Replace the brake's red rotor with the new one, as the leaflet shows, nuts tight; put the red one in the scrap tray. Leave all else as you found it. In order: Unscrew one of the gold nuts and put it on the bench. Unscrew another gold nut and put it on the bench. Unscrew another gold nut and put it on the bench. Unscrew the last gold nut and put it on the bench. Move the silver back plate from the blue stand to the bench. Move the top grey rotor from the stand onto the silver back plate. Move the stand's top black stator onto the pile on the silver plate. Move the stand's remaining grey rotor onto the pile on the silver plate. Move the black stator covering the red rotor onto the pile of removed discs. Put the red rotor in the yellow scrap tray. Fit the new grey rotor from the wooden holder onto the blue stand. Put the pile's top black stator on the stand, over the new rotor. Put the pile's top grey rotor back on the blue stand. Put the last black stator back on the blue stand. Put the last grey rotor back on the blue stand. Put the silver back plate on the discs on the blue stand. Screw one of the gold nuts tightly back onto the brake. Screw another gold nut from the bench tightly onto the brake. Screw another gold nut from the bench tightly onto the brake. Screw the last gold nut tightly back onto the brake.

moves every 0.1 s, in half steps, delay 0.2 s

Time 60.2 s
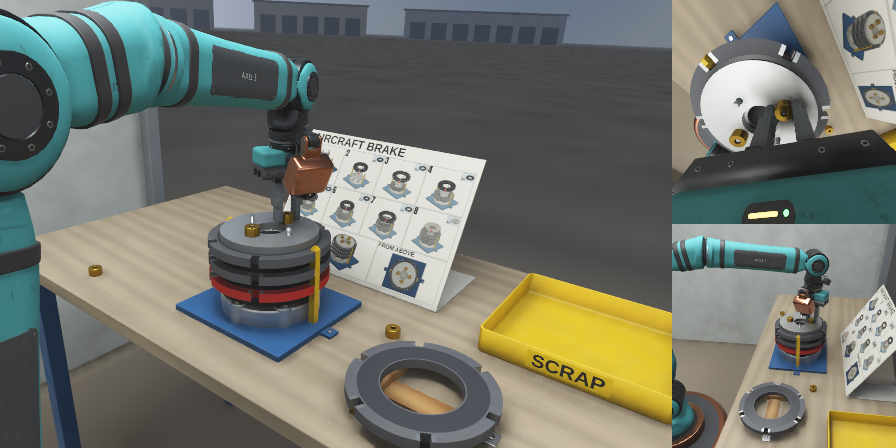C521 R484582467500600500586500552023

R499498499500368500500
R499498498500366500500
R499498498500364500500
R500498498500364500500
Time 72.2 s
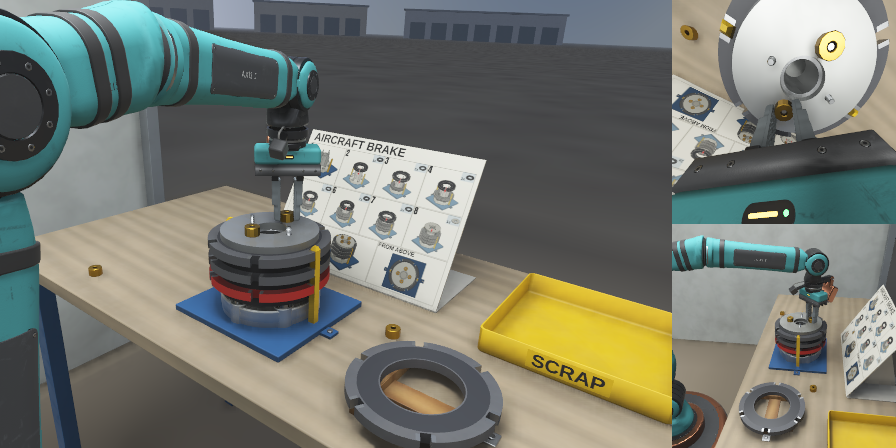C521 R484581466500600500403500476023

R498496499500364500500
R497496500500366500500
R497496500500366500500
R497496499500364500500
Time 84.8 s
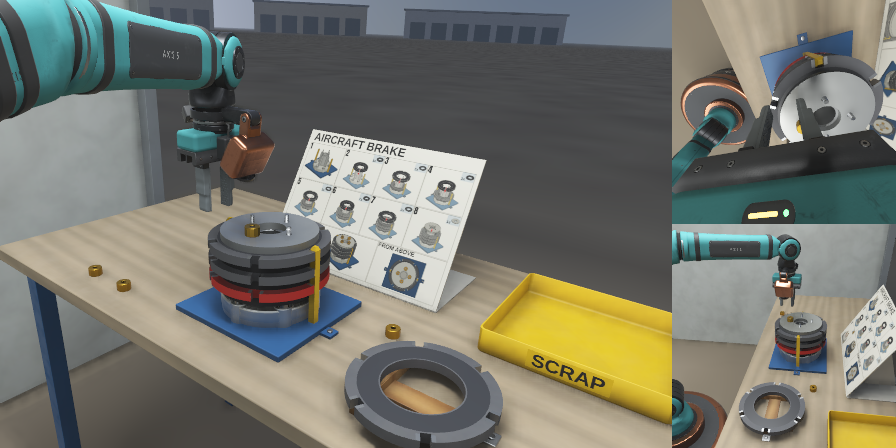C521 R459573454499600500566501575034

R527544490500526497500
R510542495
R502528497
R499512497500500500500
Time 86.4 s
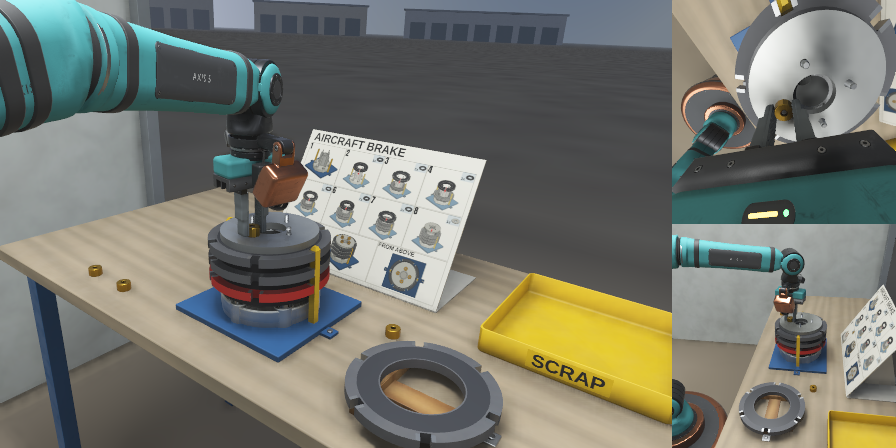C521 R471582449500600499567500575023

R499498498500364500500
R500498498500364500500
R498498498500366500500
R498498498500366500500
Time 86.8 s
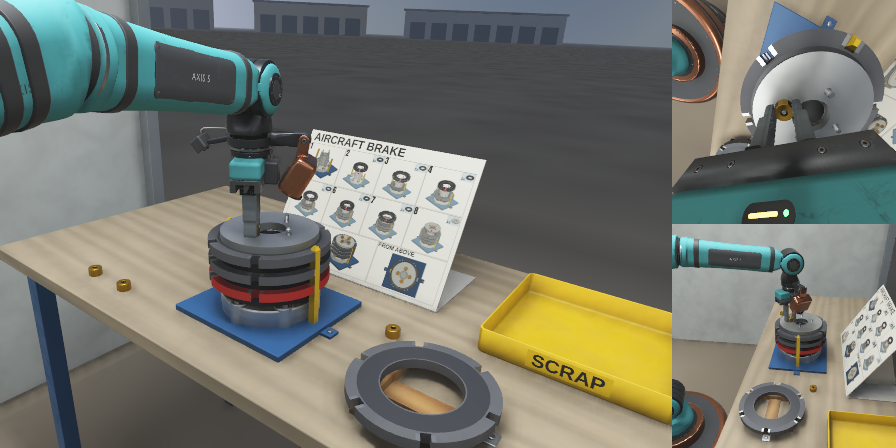C521 R471582449500600500492500600023

R498498499500366500500
R498498499499364502500
R499498499499364501500
R499498498500364500500
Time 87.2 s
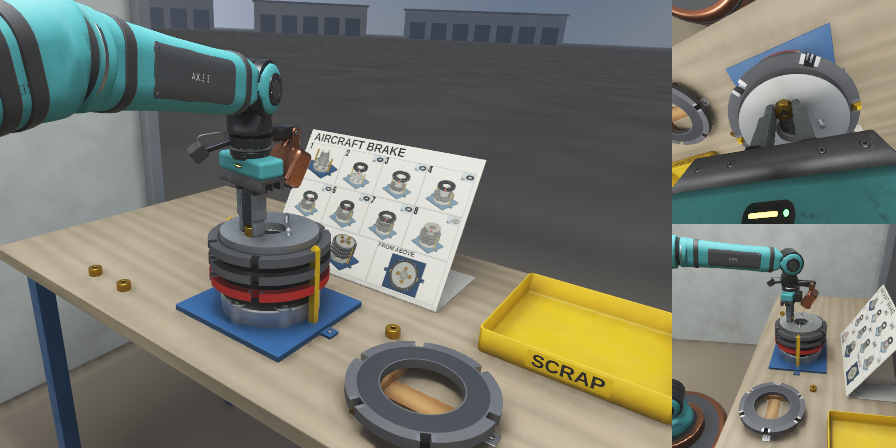C521 R471582449500600500423500563023

R499498498500366500500
R498498500500366500500
R498498500500366500500
R498498500500366500500
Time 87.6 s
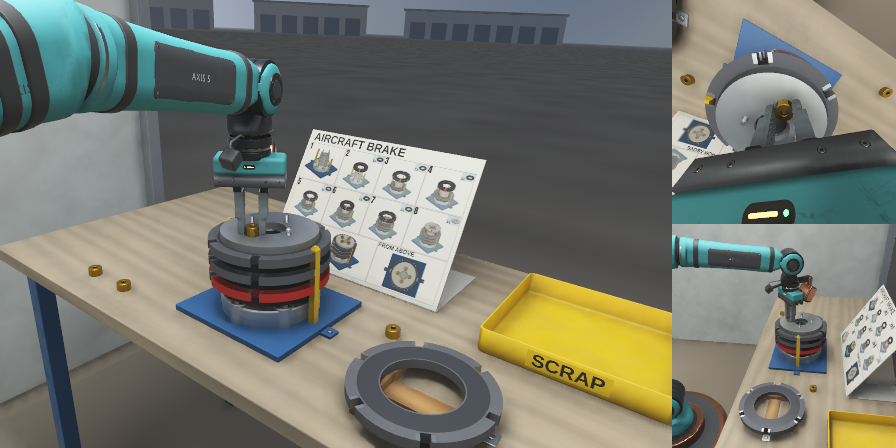C521 R471582449500600500401500487023

R498498499500366500500
R498498499500364500500
R499498499500364500500
R497498499500364500500
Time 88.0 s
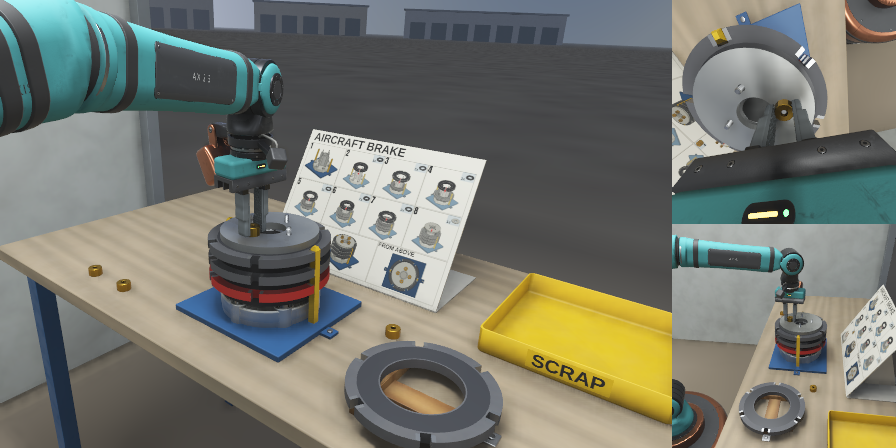C521 R472582449500600500433500426023

R497498499500366500500
R498498498500366500500
R498498498500368500500
R498498499500402500500
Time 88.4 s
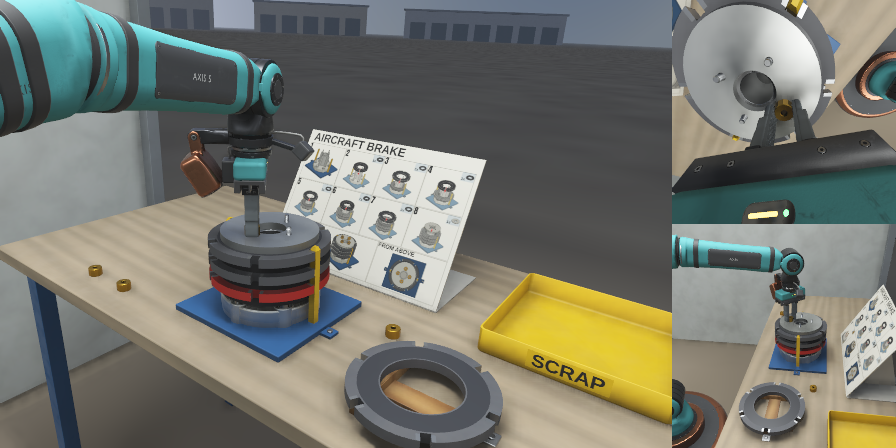C521 R472582449500600500518500402023

R498498499500448500510
R498498499500518500508
R498498499500578500500
R500498497500618500500
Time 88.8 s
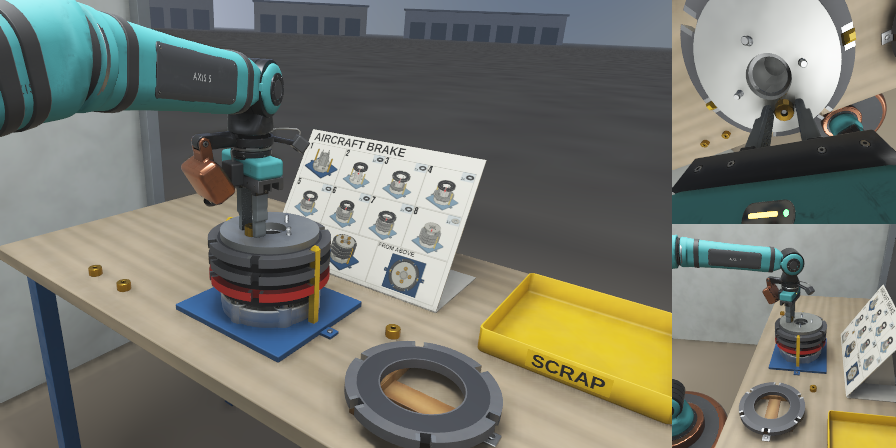C521 R471582449500600500565500424033

R499498497500634500500
R499498497500636500500
R498498498500636500500
R500498498500636500500
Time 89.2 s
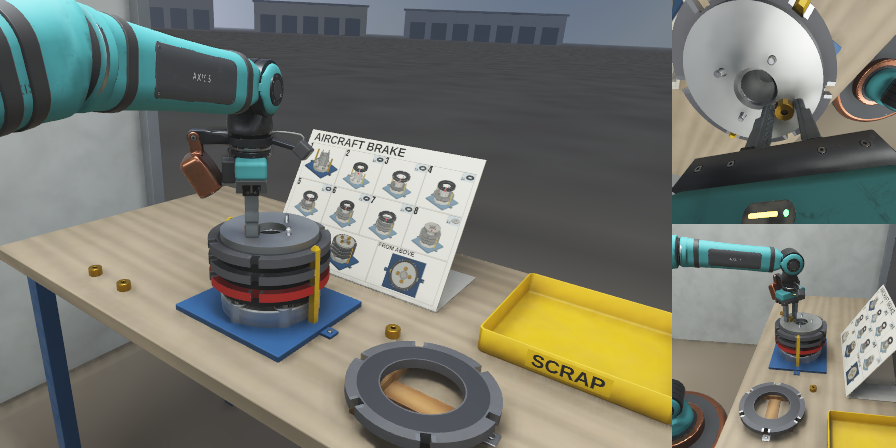C521 R471582449500600500504500400031

R499498498500636500500
R499496498500636500500
R499496498502634499500
R498498499501634498500
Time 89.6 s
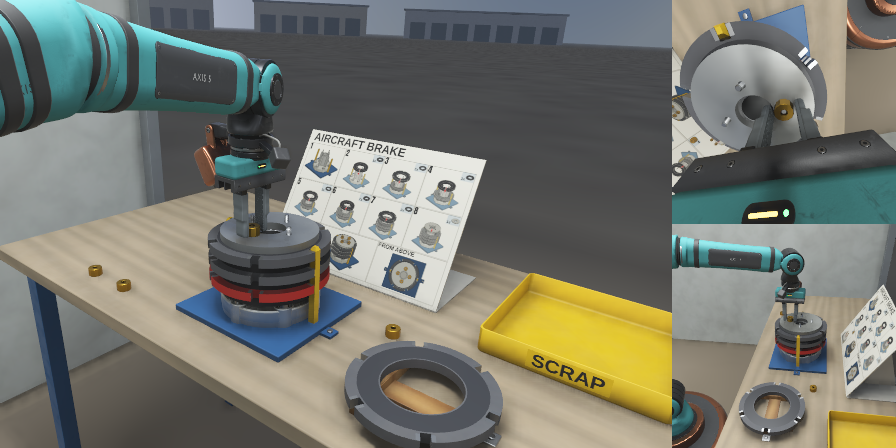C521 R471582449500600500430500429031

R499498497501634498500
R501498498500636500500
R500498498500636500500
R500498498500636500500
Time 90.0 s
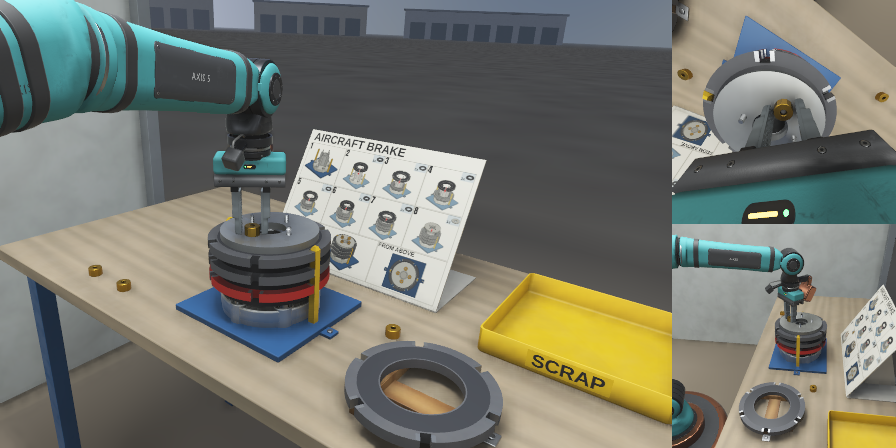C521 R471582449500600500400500502031

R499498498500636500500
R499498498500636500500
R499498499500636500500
R498498499500636500500
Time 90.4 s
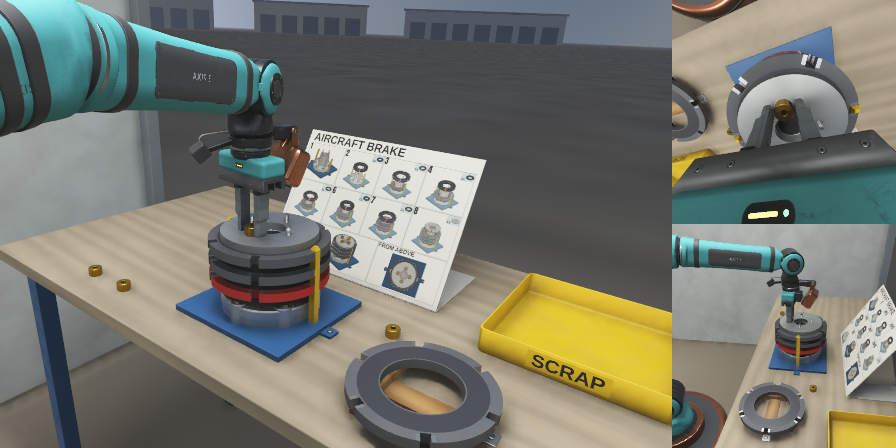C521 R471582449500600500433500574031

R499498497500636500500
R498498498500634500500
R500498498500634500500
R500498498500634498500
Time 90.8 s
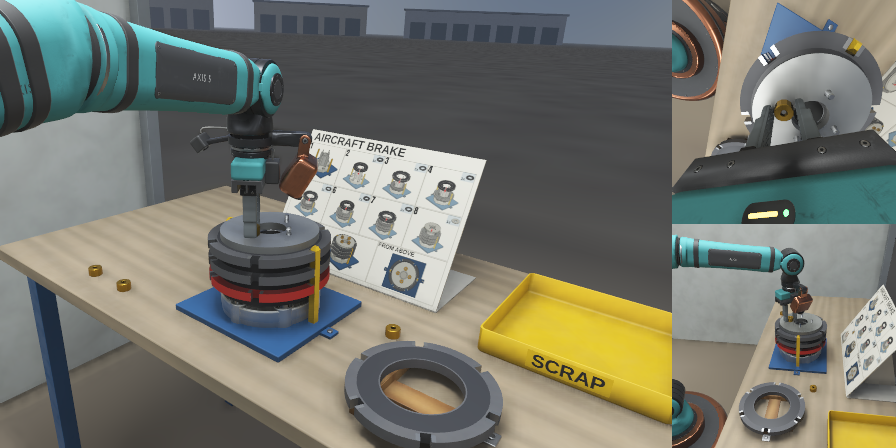C521 R471582449500600500509500600031

R499496498499604498500
R499496498500560500500
hold
hold
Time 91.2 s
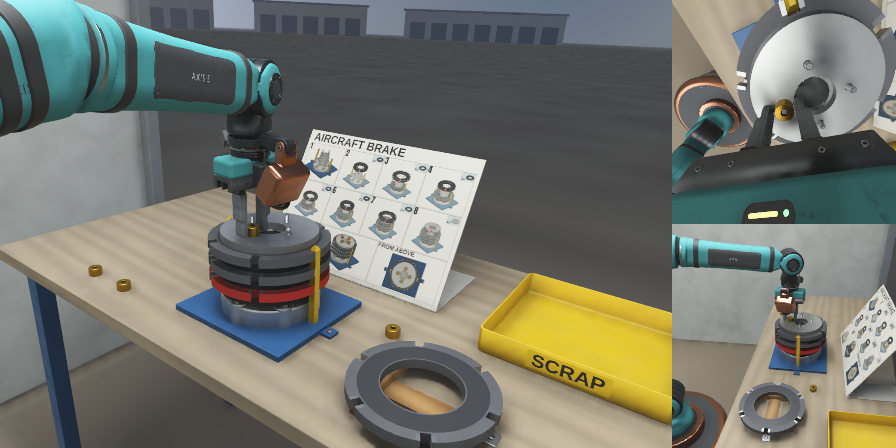C521 R471582449500600500572500569031

hold
R498498499500454500469
R498498499500408500500
R499498499500374500500
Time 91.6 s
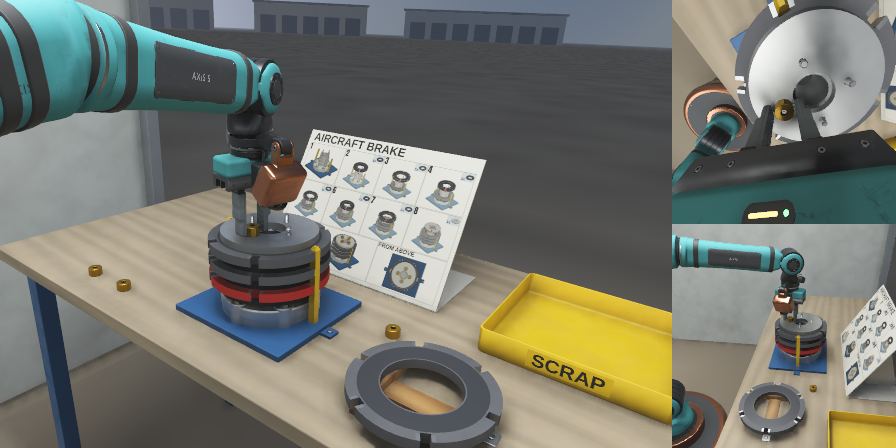C521 R471582449500600500575500566031

R499498498500366500500
R499498498500364500500
R500498498500364500500
R500498498500364500500
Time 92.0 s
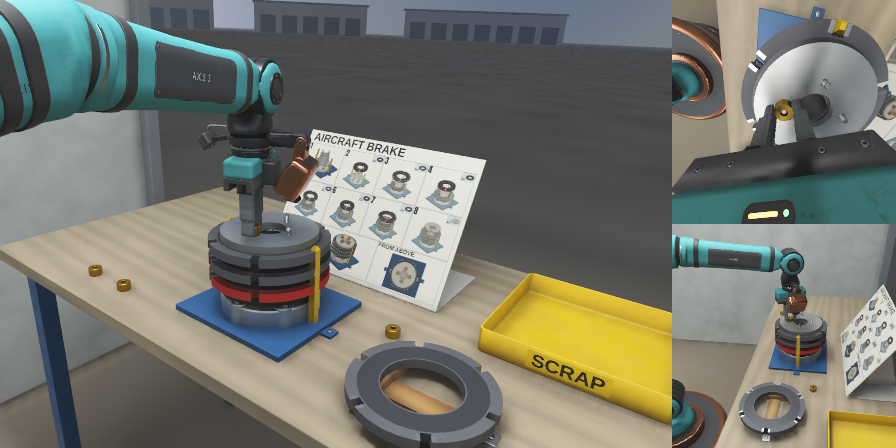C521 R471582449500600500523500597023

R500498498500364500500
R500498500500364500500
R500498500500364500500
R500498500500364500500
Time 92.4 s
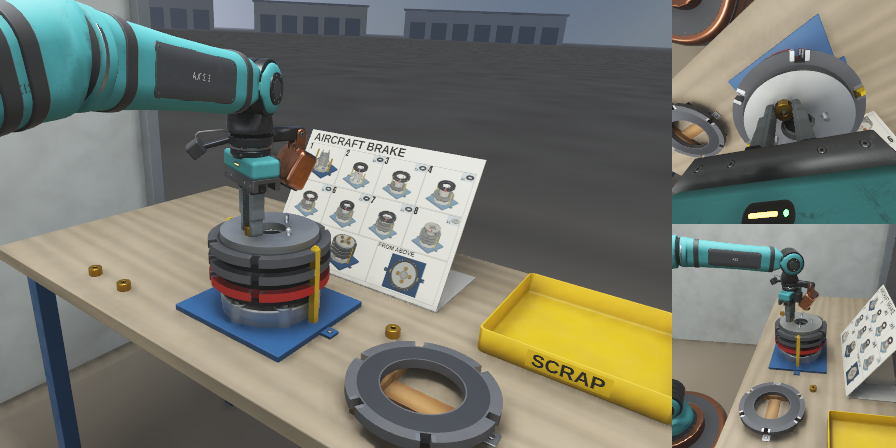C521 R471581449500600500437500577023

R500498500500364500500
R500498500500364500500
R498498500500364500500
R498498500500364500500
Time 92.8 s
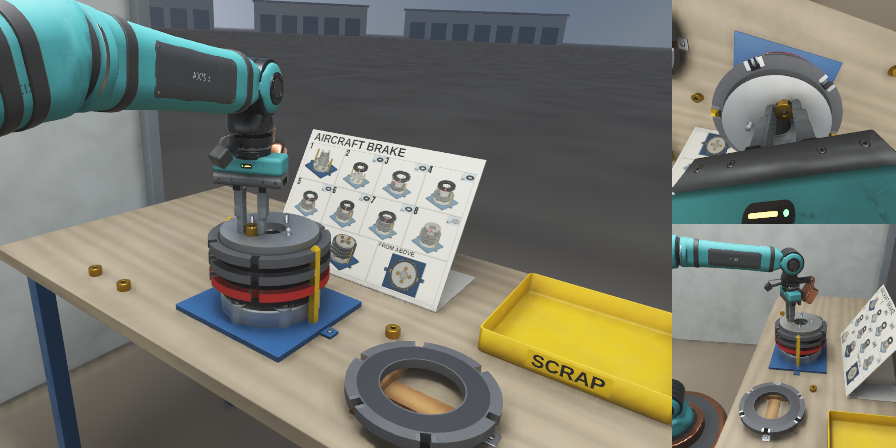C521 R471581449500600500400500507023

R498498500500364500500
R498498499500364500500
R498498499500366500500
R497498500500366500500
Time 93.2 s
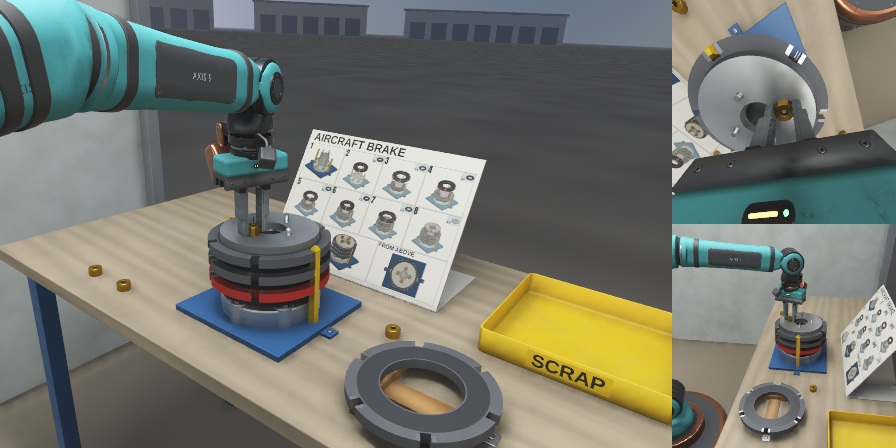C521 R472581449500600500420500440023

R497498499500364500500
R497498499500364500500
R498498498500364500500
R498498498500370500500
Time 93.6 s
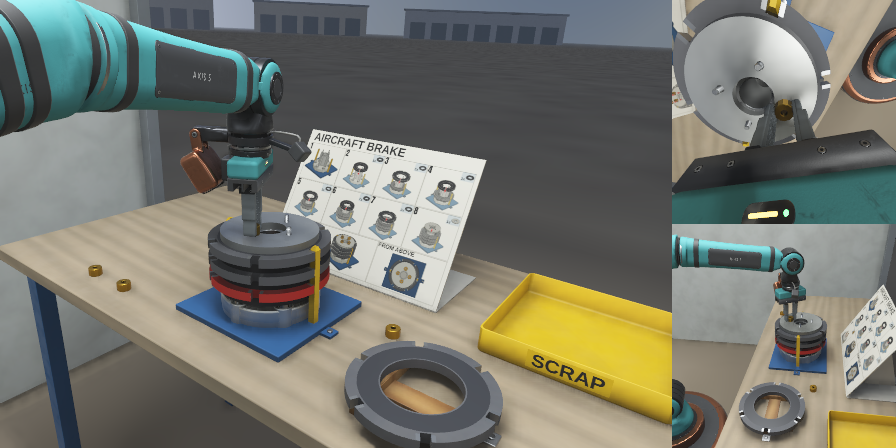C521 R472581449500600500499500400023

R498498499500404500500
R496498498500454500510
R497498498502524501508
R498498499502582501500
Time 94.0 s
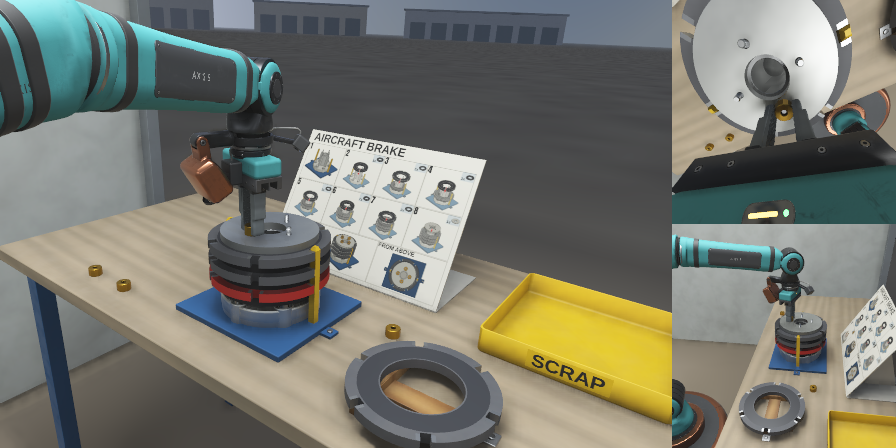C521 R472581449500600500564500423027

R500498497500620500500
R501498498500634500500
R499498497500636500500
R500498498500636500500
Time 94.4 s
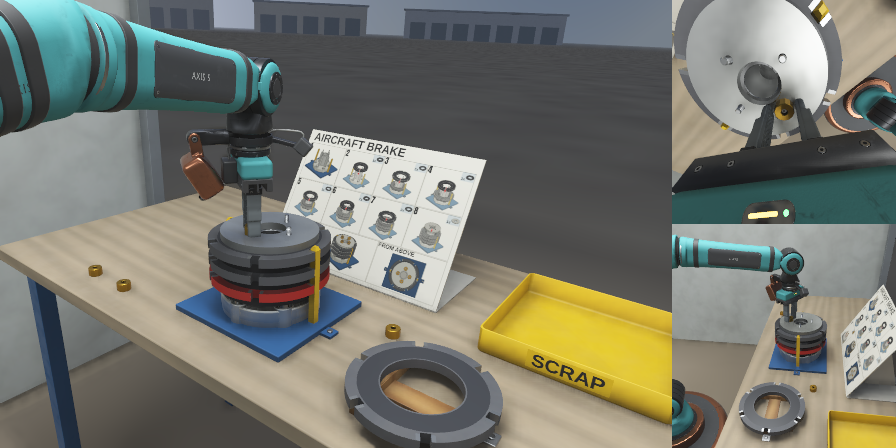C521 R471581449500600500522500403031

R500498498500636500500
R499498498500636500500
R499498498502636499500
R499498498502636499500
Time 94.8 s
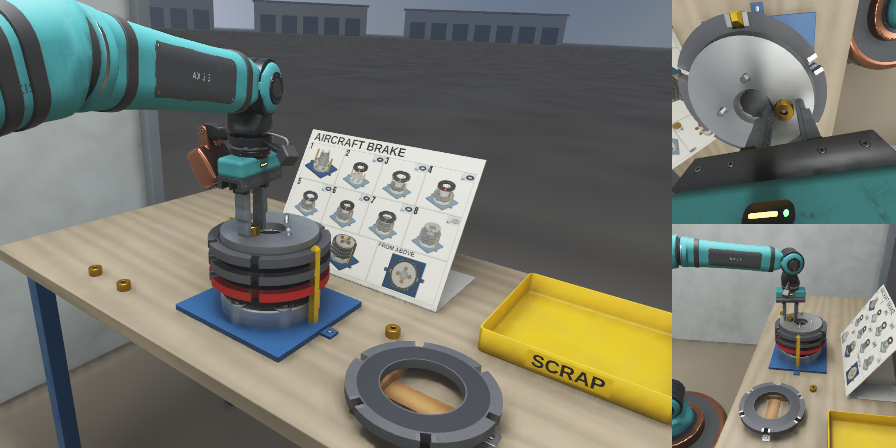C521 R471581449500600500444500417031

R498498499501636498500
R499498497500636500500
R499498498500636500500
R500498498502634500500
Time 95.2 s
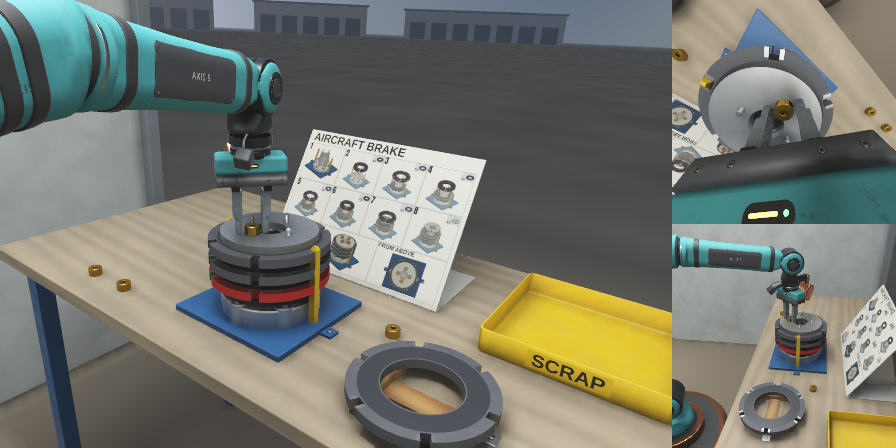C521 R471581449500600500401500484031

R500498498502634500500
R499496498500636500500
R499496498500636500500
R499498499500636500500
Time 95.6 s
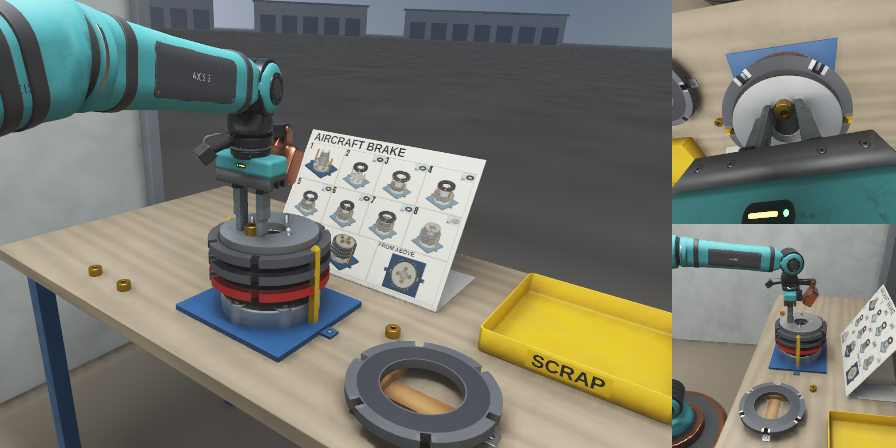C521 R471582449500600500420500561031

R498498499500634500500
R499498497500636500500
R500498498498636500500
R500498498498636500500
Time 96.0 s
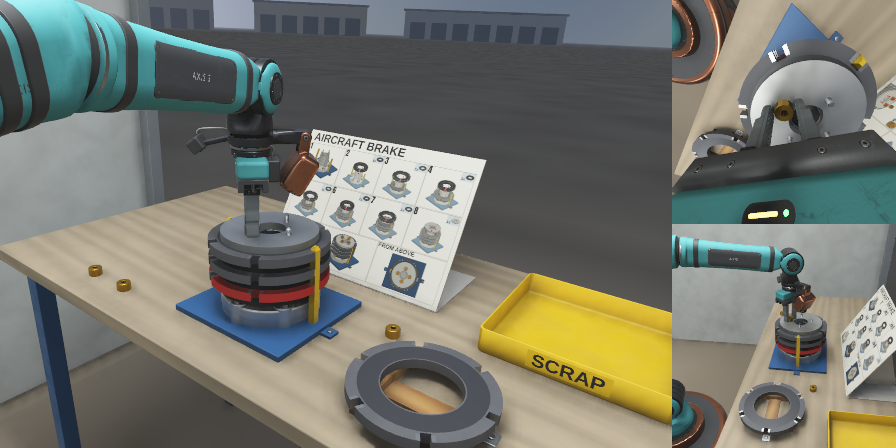C521 R471581449500600500490500599031

R500498498500632500500
R499498498500598500500
R499498498500552500469
R499498499500482500500
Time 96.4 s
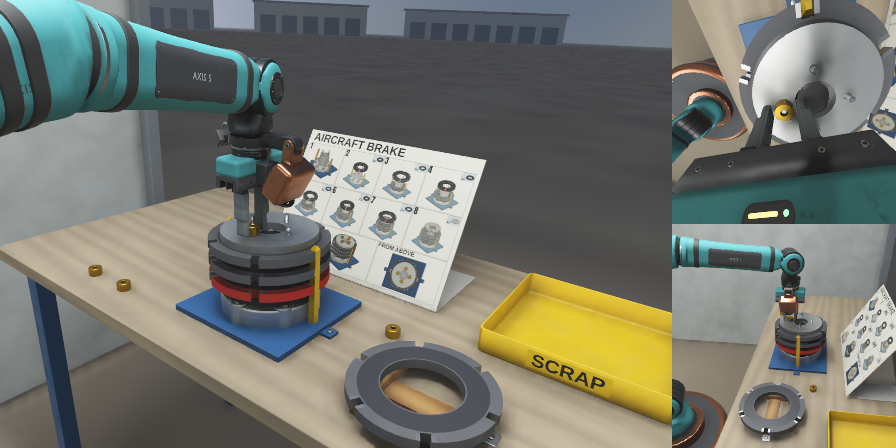C521 R471581449500600500565500576031

R499498499500422500500
R499498499500382500500
R499498498500366500500
R499498498500364500500
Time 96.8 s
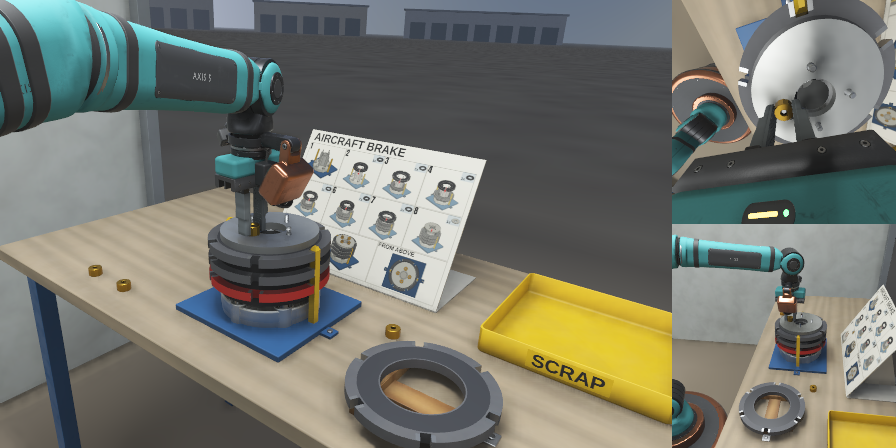C521 R471581449500600500555500584023

R499498498500364500500
R498498498500364500500
R498498498500364500500
R498498499500364500500
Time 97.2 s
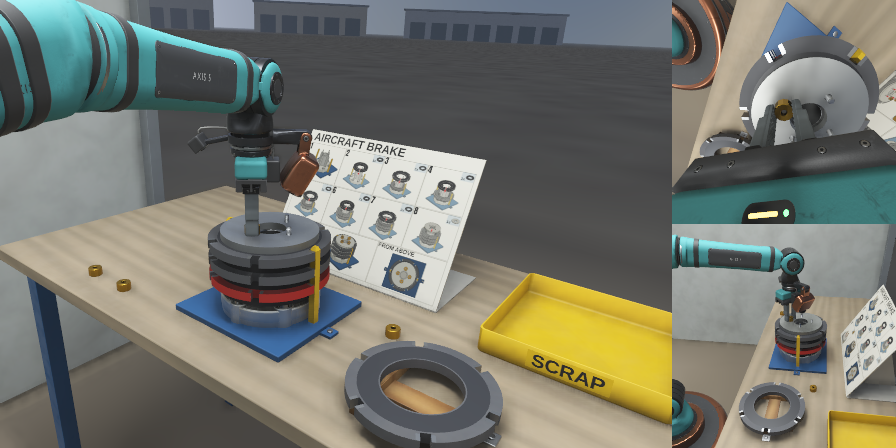C521 R471581449500600500477500597023

R498498499500364500500
R499498499500364500500
R499498498500364500500
R499498498500364500500
